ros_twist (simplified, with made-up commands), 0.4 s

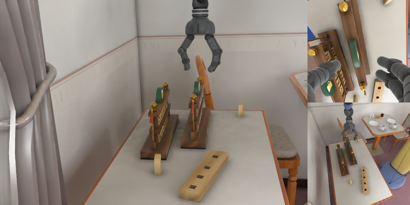R 655 -493 255, 4 8 -100, -83 55 1, 75, tips 0 -50 177, 15 47 178, -15 48 178. Base. Camera 978 855 541, -10 -95 -29, -99 12 -5

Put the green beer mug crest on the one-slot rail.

twist: {linear: {x: -0.062, y: 0.016, z: 0.098}, angular: {x: 0.23, y: -0.31, z: -1.26}}
gripper: {position: 0.075}
thumb: {thumb_x: 0.000, thumb_y: 0.000, thumb_z: 0.000}
index: {index_x: 0.000, index_y: 0.000, index_z: 0.000}
middle: {middle_x: 0.000, middle_y: 0.000, middle_z: 0.000}
cmd_vel: {linear: {x: 0.000, y: 0.000}, angular: {z: 0.000}}
